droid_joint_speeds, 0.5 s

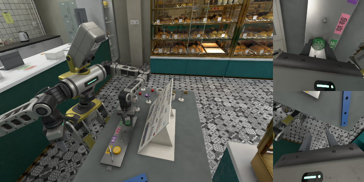R joints 116 88 -91 125 -74 110 -11, 295 -360 1043, 0 0 -100, 78 -62 0, 49. L joints 82 18 -91 107 -98 89 16, 360 8 878, 0 0 -100, -96 -29 0, 43. Torso joints 383. Base. Camera 783 -521 1529, -46 72 -52, 86 51 -6

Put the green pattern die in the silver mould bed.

[0.00, -0.12, 0.05, 0.10, 0.12, -0.02, 0.15, 0.34, 0.03, 0.00, 0.03, 0.01, 0.04, 0.03, 0.00, 0.43, 0.000, 0.000, 0.000, 0.000]
